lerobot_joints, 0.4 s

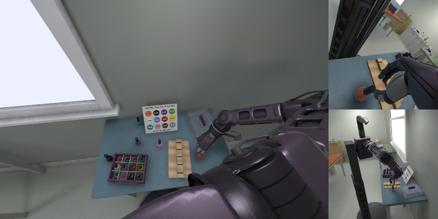R joints 14 87 -65 109 120 -43 -109, 219 -307 104, -1 1 -100, -17 98 1, 24, tips 13 21 104, 20 57 105, 5 57 105, -8 34 55, -18 33 50. Torso joints 806. Base. Camera 116 -38 719, 54 -27 -80, -46 -89 0
{"j1.pos": 13.7, "j2.pos": 87.1, "j3.pos": -65.4, "j4.pos": 109.2, "j5.pos": 119.6, "j6.pos": -42.8, "j7.pos": -109.4, "grip.pos": 30, "thumb_x.pos": 12.6, "thumb_y.pos": 21.1, "thumb_z.pos": 104.1, "index_x.pos": 19.6, "index_y.pos": 57.4, "index_z.pos": 104.7, "middle_x.pos": 5.2, "middle_y.pos": 57.5, "middle_z.pos": 105.2, "ring_x.pos": -8.5, "ring_y.pos": 34.2, "ring_z.pos": 55.3, "little_x.pos": -18.2, "little_y.pos": 32.6, "little_z.pos": 50.3, "t1.pos": 805.9, "forward.pos": 0.0, "left.pos": 0.0, "turn_left.pos": 0.0}

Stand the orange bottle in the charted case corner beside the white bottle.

{"j1.pos": 13.4, "j2.pos": 87.5, "j3.pos": -65.4, "j4.pos": 108.3, "j5.pos": 120.7, "j6.pos": -43.2, "j7.pos": -111.1, "grip.pos": 30, "thumb_x.pos": 12.7, "thumb_y.pos": 20.9, "thumb_z.pos": 104.1, "index_x.pos": 19.5, "index_y.pos": 57.5, "index_z.pos": 104.7, "middle_x.pos": 5.1, "middle_y.pos": 57.5, "middle_z.pos": 105.2, "ring_x.pos": -8.5, "ring_y.pos": 34.3, "ring_z.pos": 54.8, "little_x.pos": -18.0, "little_y.pos": 32.5, "little_z.pos": 50.3, "t1.pos": 805.9, "forward.pos": 0.1, "left.pos": 0.0, "turn_left.pos": 0.0}
